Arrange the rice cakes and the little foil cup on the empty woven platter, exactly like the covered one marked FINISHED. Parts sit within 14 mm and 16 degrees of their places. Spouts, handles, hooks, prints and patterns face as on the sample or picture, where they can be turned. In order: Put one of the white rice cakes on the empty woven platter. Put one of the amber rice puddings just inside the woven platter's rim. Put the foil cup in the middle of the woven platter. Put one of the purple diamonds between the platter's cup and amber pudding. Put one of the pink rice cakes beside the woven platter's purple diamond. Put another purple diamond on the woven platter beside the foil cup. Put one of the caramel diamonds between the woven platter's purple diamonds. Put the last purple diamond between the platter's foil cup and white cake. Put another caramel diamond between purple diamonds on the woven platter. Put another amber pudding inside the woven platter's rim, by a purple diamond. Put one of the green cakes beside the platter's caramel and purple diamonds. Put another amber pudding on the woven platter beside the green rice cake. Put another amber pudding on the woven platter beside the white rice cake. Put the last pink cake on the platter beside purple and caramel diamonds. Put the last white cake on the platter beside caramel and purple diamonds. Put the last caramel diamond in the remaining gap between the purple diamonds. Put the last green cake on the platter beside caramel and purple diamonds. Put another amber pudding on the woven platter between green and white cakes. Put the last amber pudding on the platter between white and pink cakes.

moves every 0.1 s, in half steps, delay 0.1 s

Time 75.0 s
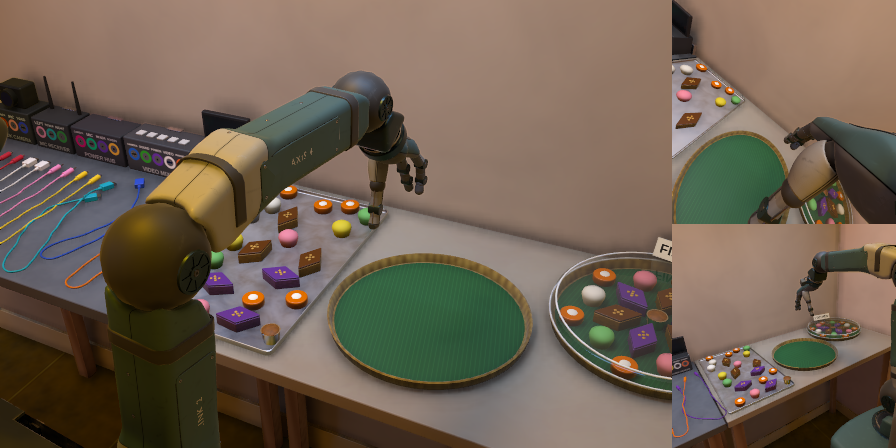C533 R516652496501600500555500583096t515488623i521606624m504606625e453604396

hold
B500500503
B501500511
B502500524
B503500536
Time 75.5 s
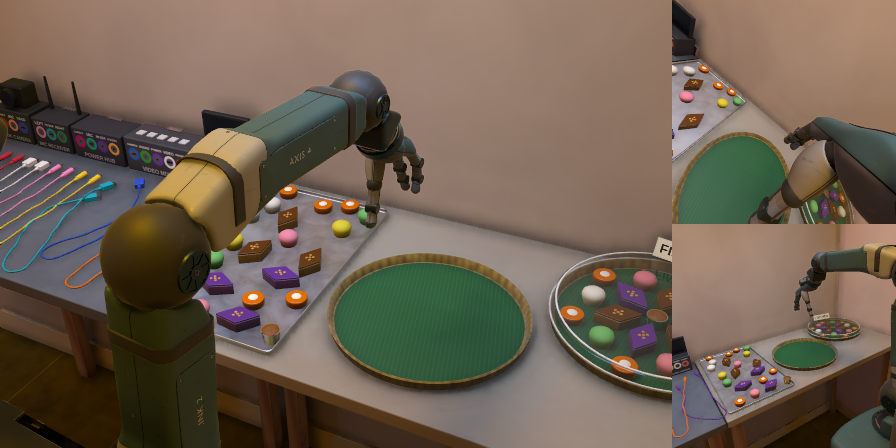C533 R514652497501600500554500584096t515488623i521606624m504606625e453604397

R498500501 B504500547
B505500557
R498500501 B506500566
B507500572
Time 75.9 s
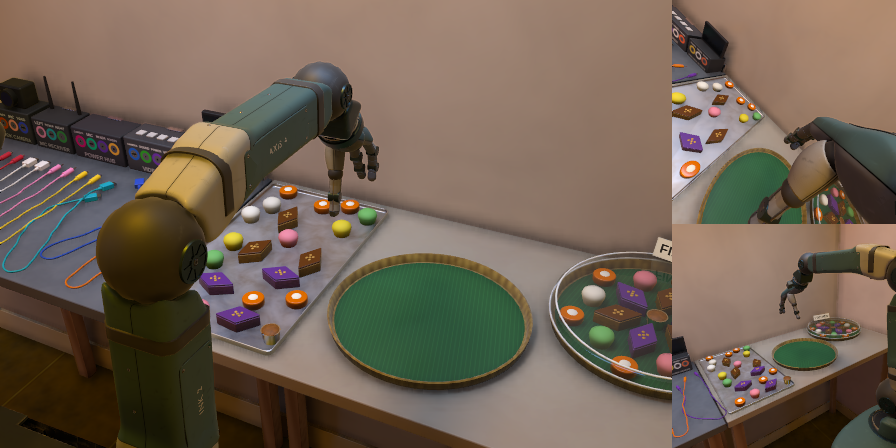C533 R497652508501600500541500591096t515488623i521606624m504606625e452604399

B507500577
B507501581
R498500501 B507501583
B507501583
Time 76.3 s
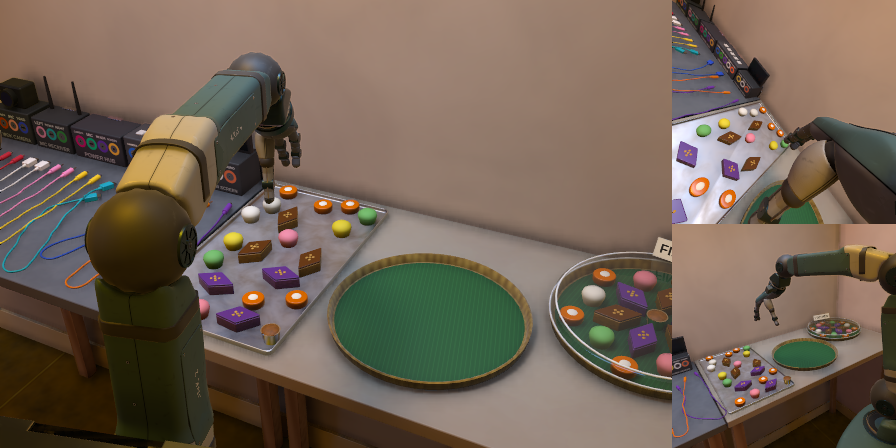C533 R469652519501600500520500598096t515488623i521606624m504606625e449604403

B507501580
B507501577
B506500571
B506500563
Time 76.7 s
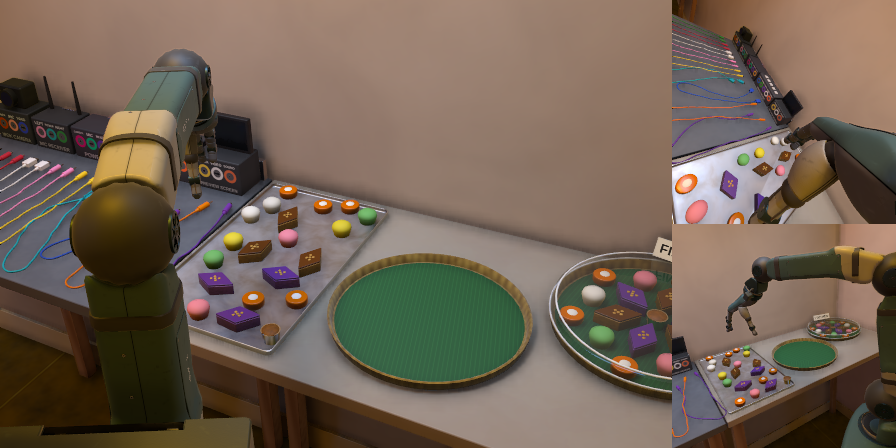C533 R438652524501600500497500600096t515488623i521606624m504606625e444604407

B505500554
R502500499 B504500545
B503500534
R502498499 B502500522
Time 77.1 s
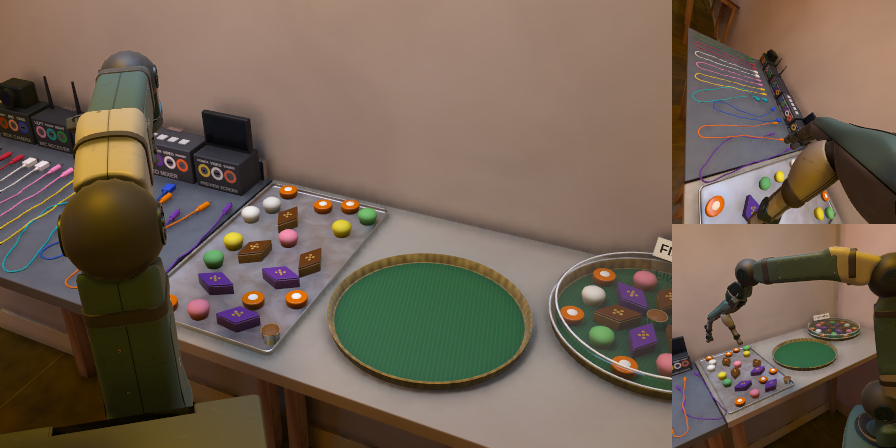C533 R417652524501600500482500598096t515488623i521606624m504606625e441604408

hold
R503500501
hold
hold
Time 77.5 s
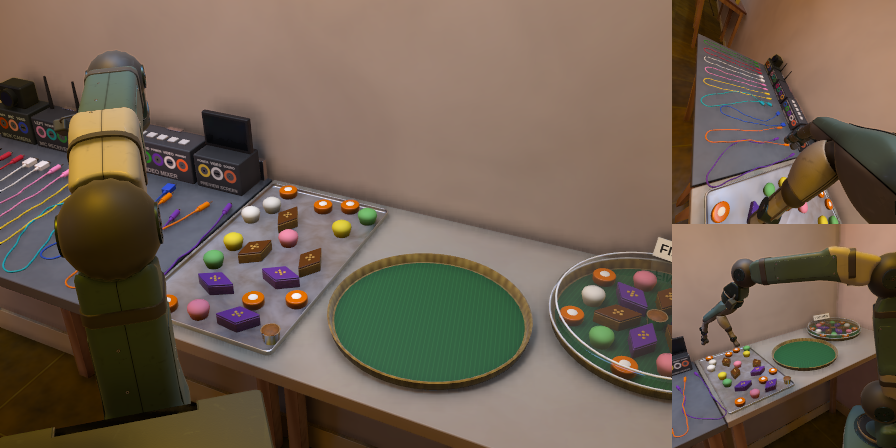C533 R414652523501600500480500598096t515488623i521606624m504606625e440604409

hold
hold
Ri499500500m500495500
Ri497500500m500471496
Ri495500500m501447477
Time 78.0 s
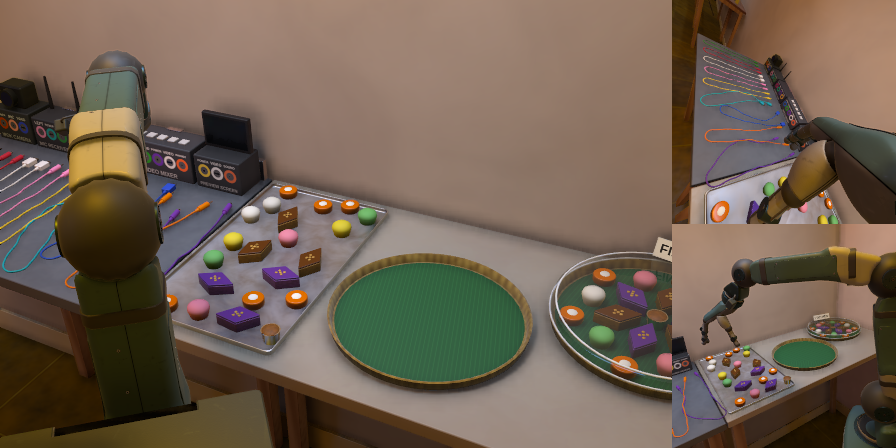C533 R414652523501600500480500598096t515488623i521606624m504602625e440604409

Rm502448460
Ri497500500m502470456
Rm501490472
Rm500499489
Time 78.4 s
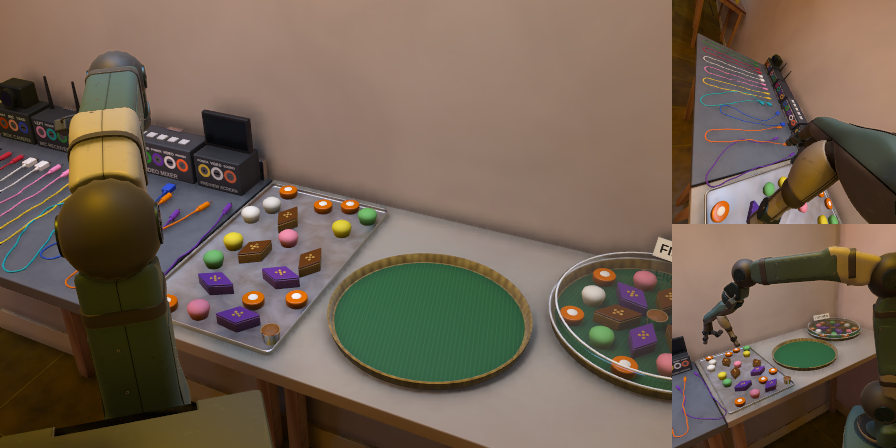C533 R414652523501600500480500598072t515488623i516605624m506545581e440604409

Rm500499496
R501502502t500504501i500493501
R507510512500502500500t500512501i500484501
R516520526500506500500t500513501i500485501
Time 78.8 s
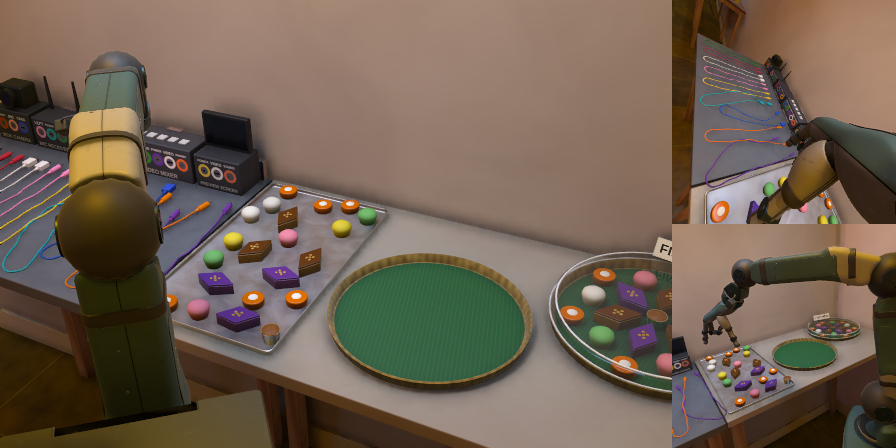C533 R414652524501600500480500598066t515490624i515600625m506543574e440604409

R526534546501510502500t500513500i500487500
R534548562501512502500t500512500i500488500
R543558574500512500500t500513500i500495500
R547564580500514500500t500506500i500495500
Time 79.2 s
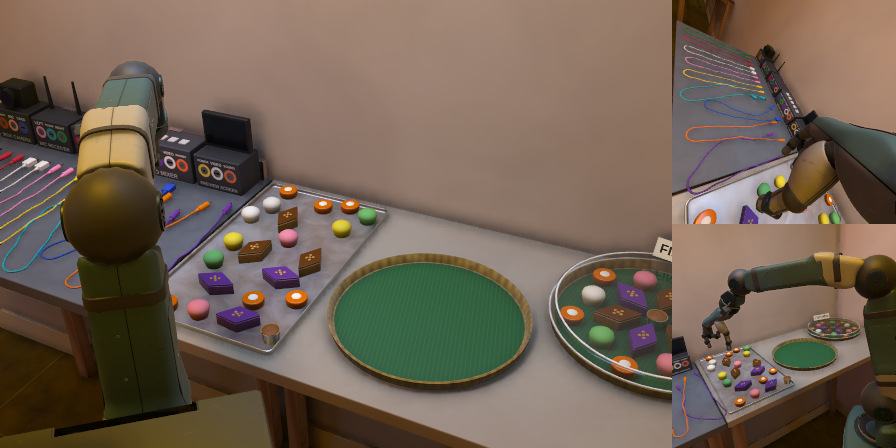C533 R420660534500600500487500599040t515507624i515582625m506543574e439605416

R551566583501514502500t500504500
R551566585501514502500t500503500
R551566585501514502500t500503500i500496500
R551566585501512502500i500499500
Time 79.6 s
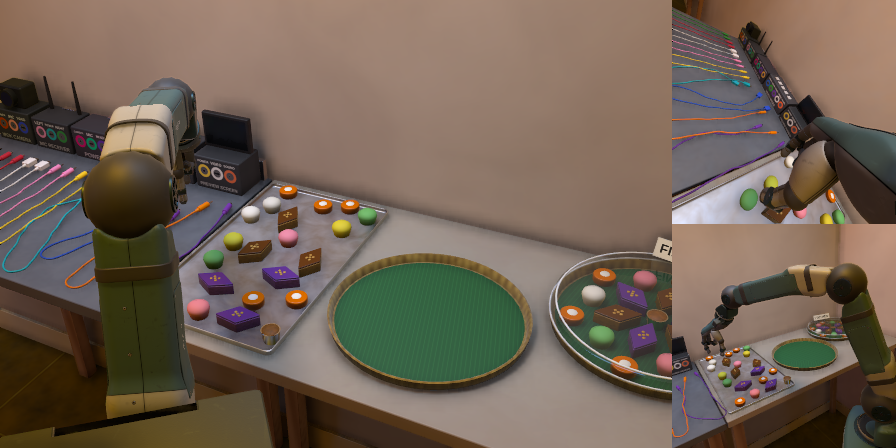C533 R429674551499600499497501600032t515514624i515579625m506543574e439609433

R550566586503512501500t500504500i500495500
R550566586503512501500t500501500i500502500
R549566584503510501500i500502500
R551566583503510501500t500499500
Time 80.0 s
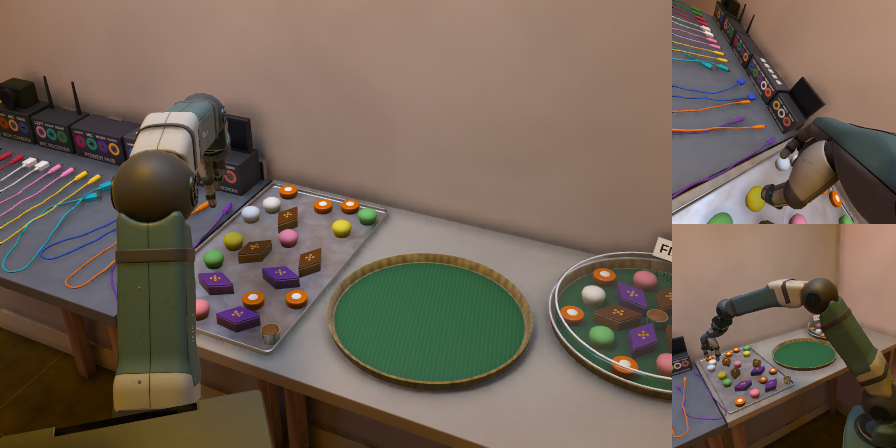C533 R439687568497600499505501600029t515516624i515577625m506543574e441618450

R547562580503510501500t500499500
R545556573501508502500
R535544559501506502500
R524532542503504501500
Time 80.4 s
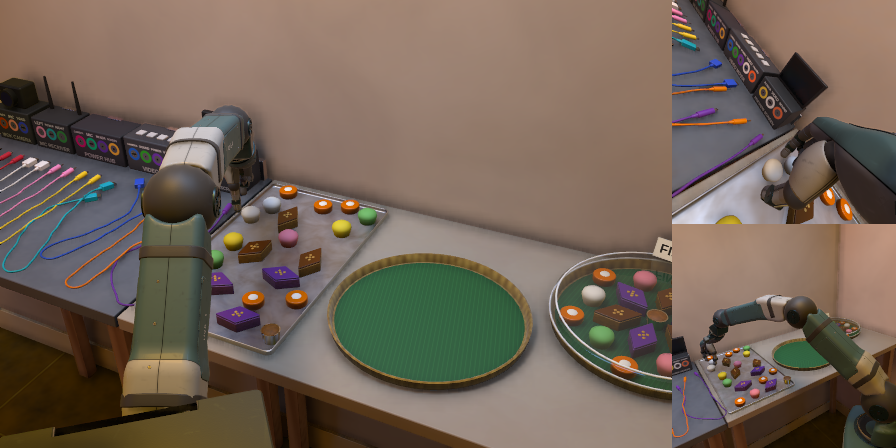C533 R448700584496600499511501599030t515515624i515578625m506543574e445631466

R515516522
R505506509
hold
R500498500500500500500
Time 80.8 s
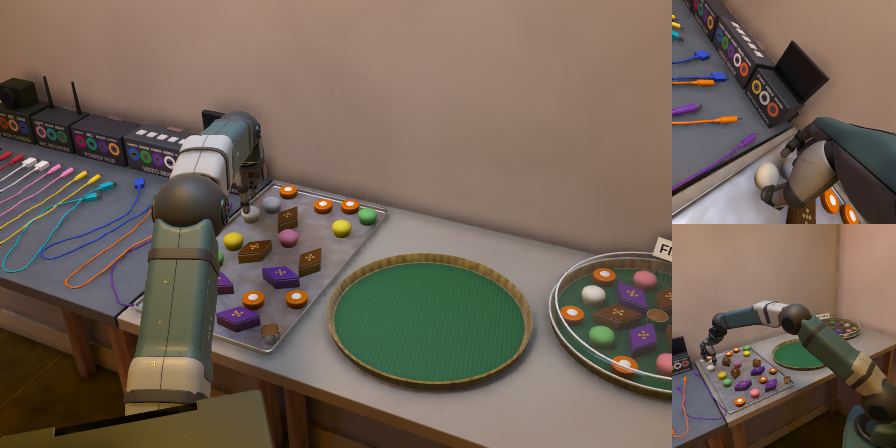C533 R451703588496600501513500599030t515515624i515578625m506543574e446638472

hold
hold
R500514500
R500526500
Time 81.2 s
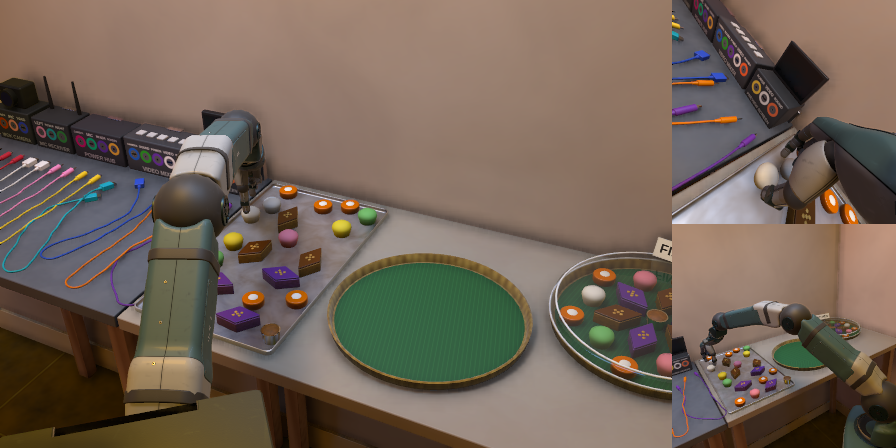C533 R451703588496600500513500599030t515515624i515578625m506543574e446638472

R502532499
R502528499t500505500i500495500
R499522498
R500516500t500505500i500495500
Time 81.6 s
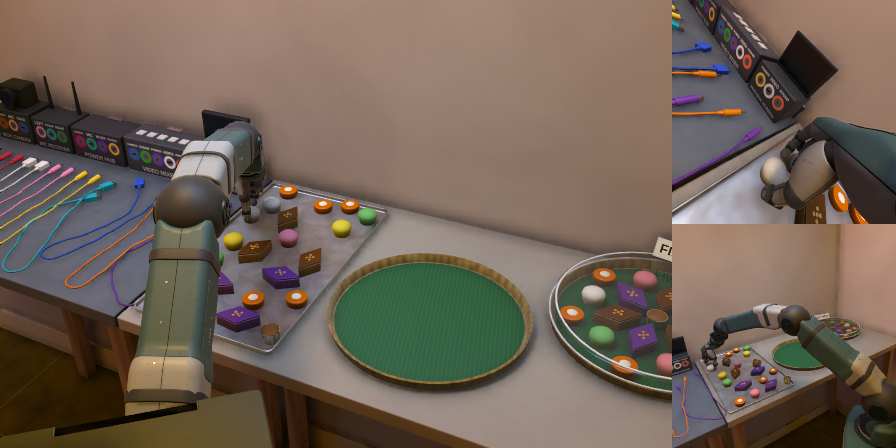C533 R451709588496600500513500599027t515517624i515576625m506543574e446639472

Rt500504500i500495500
R500504500t500504500i500495500
Rt499500500i500499500
Rt500503499i500497499m500500499
Rm500500497
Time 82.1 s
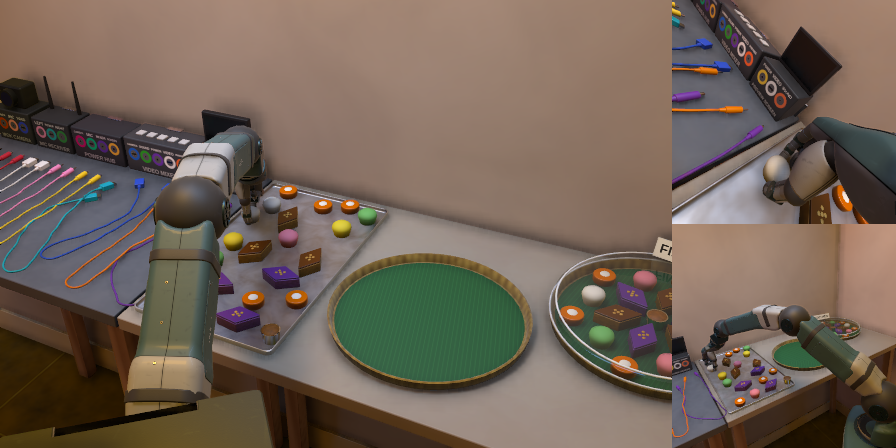C533 R451711588496600501513500599022t515521625i515572626m506543574e446639473

Rt500505499i500495499
R500498500i500496500m500500497
R500488500m500500497
R500476500
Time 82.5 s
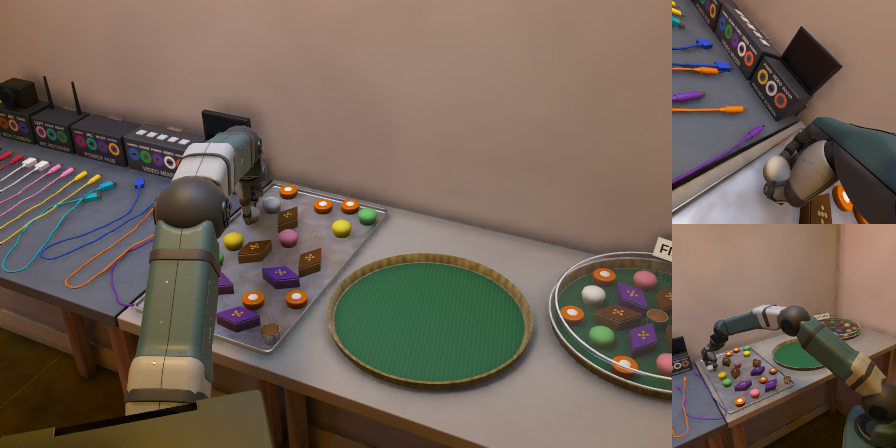C533 R451710588496600500513500599020t515522624i515571625m506543570e446639473

R500462500
R503454497
R515456477500502500500
R532464456500506500500
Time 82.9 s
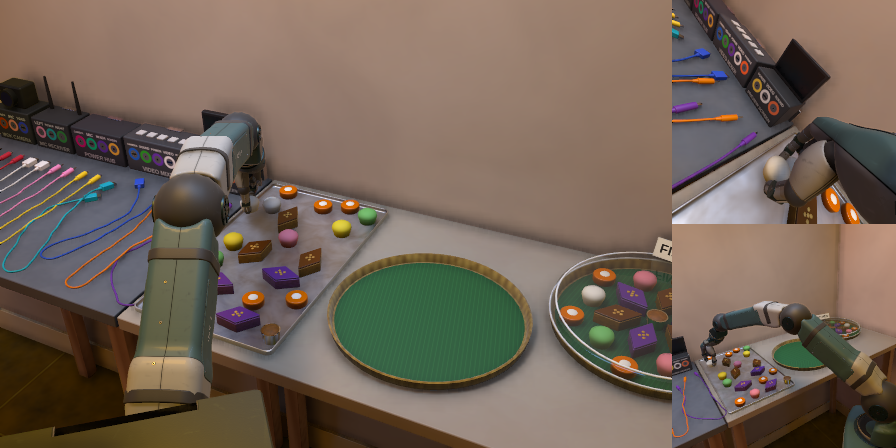C533 R451703588496600501513500599020t515522624i515571626m506543569e446638472

R548476435500510500500
R556484423500512500500
R560490415500512500500
R564490414498512501500
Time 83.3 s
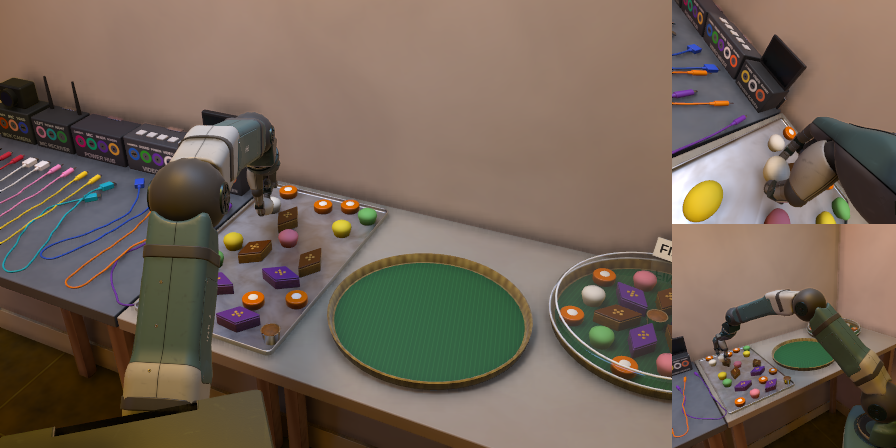C533 R461698574496600501520499598019t515522624i515570626m506543568e449626461

R564494414498512501500
R564496416498514501500
R564498416498514501500
R564498416497514499500t501504500i501496499
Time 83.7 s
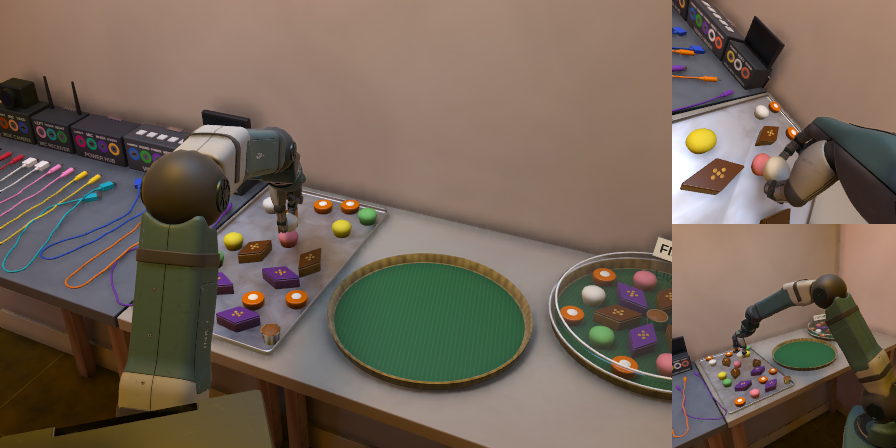C533 R473697556496600502529500596019t515523624i515570626m506543568e451617447

R566500413499516498500
R566500413500516500500
R564502414498518501500
R564504416498518501500
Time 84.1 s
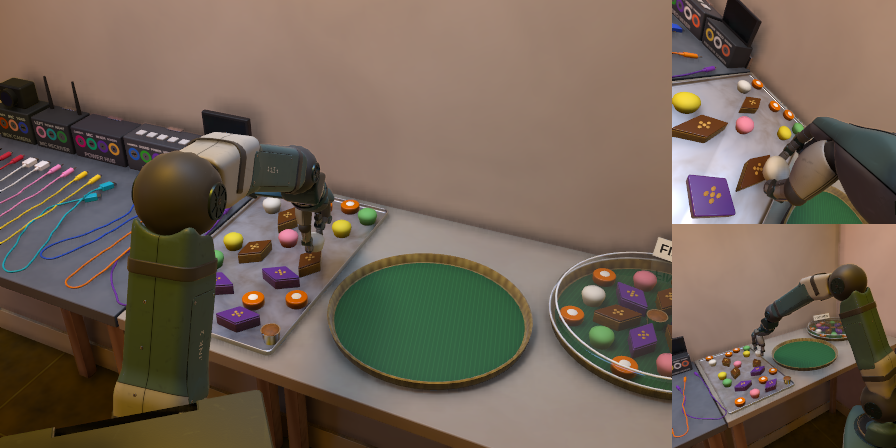C533 R486697539496600502540499592018t515523624i516570625m506543568e452611435

R566508415498518501500
R566508415499518498500
R561512419499518498500
R555514426498518501500
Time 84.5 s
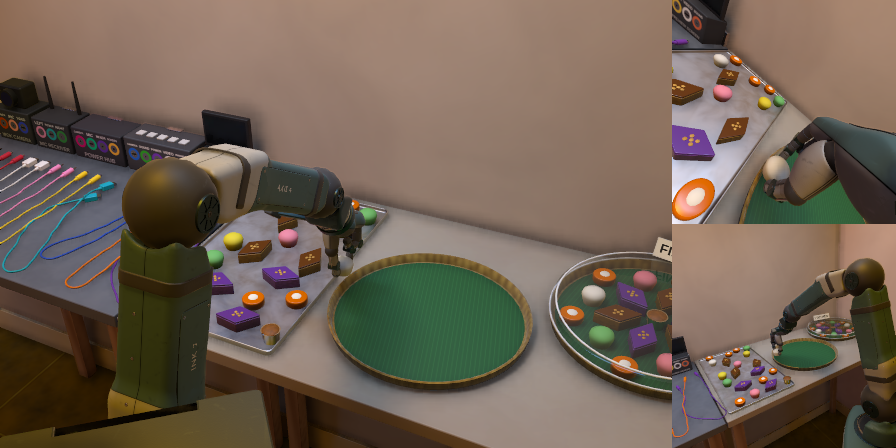C533 R498699522497600503552499586018t516523624i516570625m506543568e452607425

R543518443498514501500
R531518463500510500500
R516512481
hold
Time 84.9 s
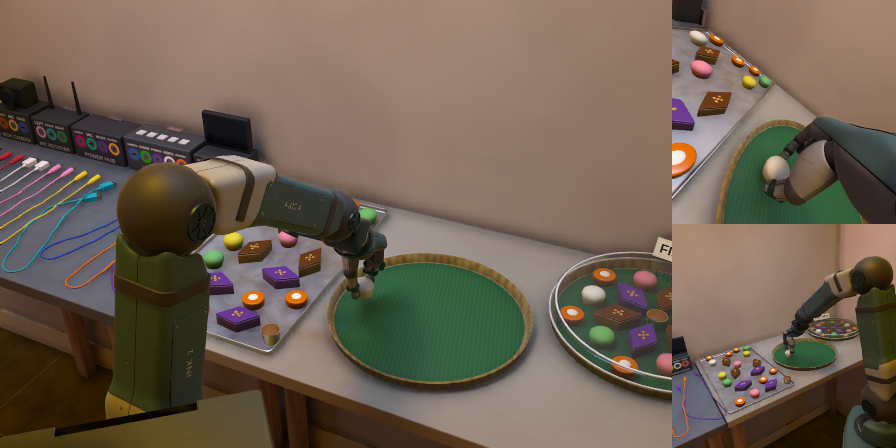C533 R506702511497600503559500580018t516523624i516570625m506543568e451606420

hold
R502500499
R502502499
R502514499
R502528499
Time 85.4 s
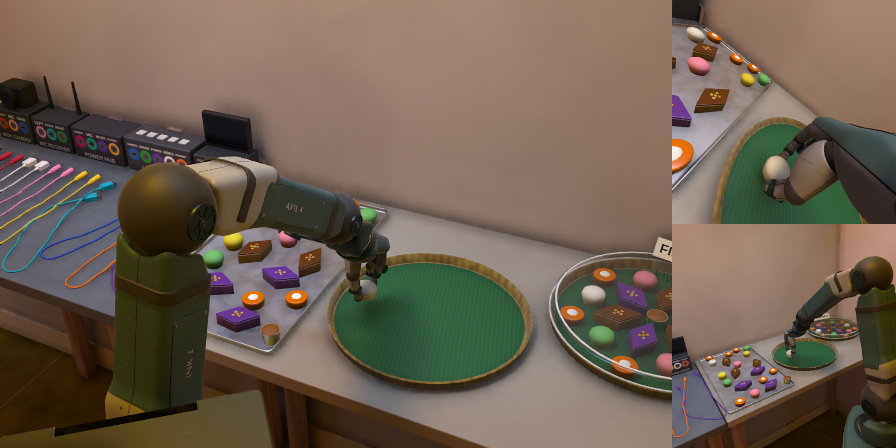C533 R506703511497600503560500580018t516523624i516569625m506543568e452606420

R503532501
R503530501500500500500
R500522500
R500516500t500502500i499498500
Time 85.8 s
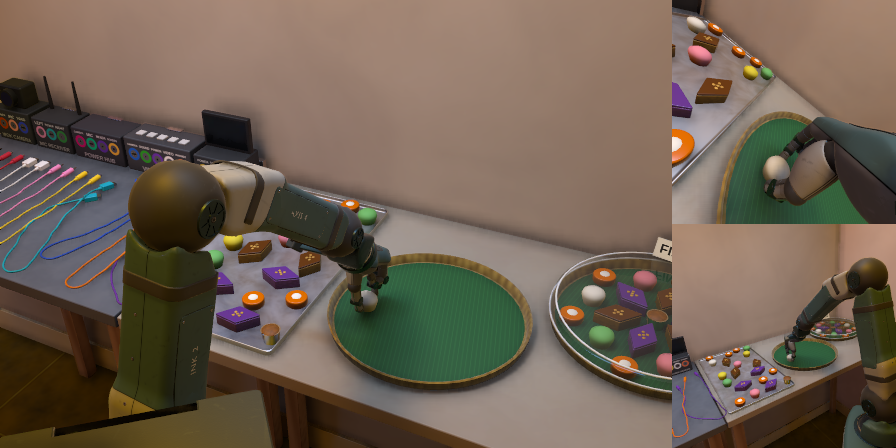C533 R507709511497600503560500580018t516523624i516569625m506543568e454607423

Rt500501500i500499500
R500504500t500499500i500501500
Rt500497500i501503500
Rt500495500i500505500
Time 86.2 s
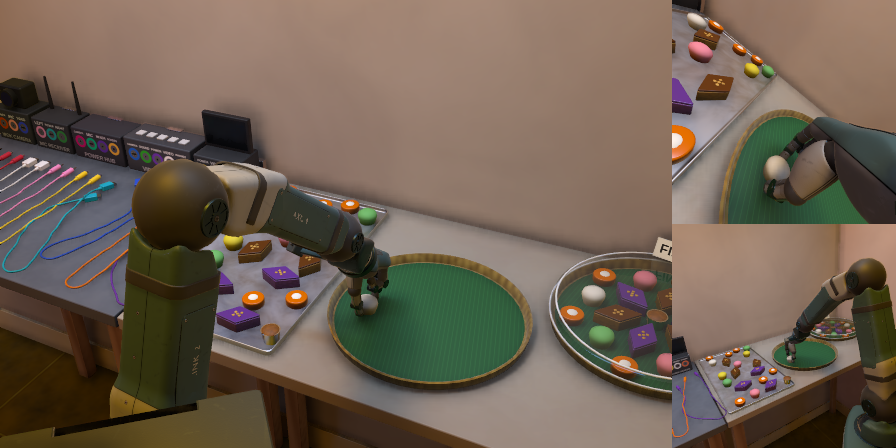C533 R507710511497600503560500580020t515522625i516571625m506543568e454608424

Rt500495500i500505500m500500503
Rm500500504
Rm500500504
Rm500500503
